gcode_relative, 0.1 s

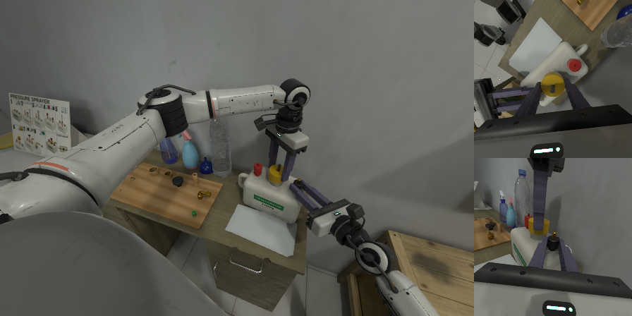R 571 108 147, 54 83 -17, 84 -54 0, 29. L 564 181 181, 0 -1 -100, 46 89 -1, 59. Base. Head 36 40. Camera 139 49 593, 62 44 -64, 58 -81 0

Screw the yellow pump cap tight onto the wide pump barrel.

T1 G91 G1 X0.0 Y0.0 Z0.0 A0.0 B0.0 C0.0 S0.3
T2 G91 G1 X0.0 Y0.0 Z0.0 A0.0 B0.0 C0.0 S68.6
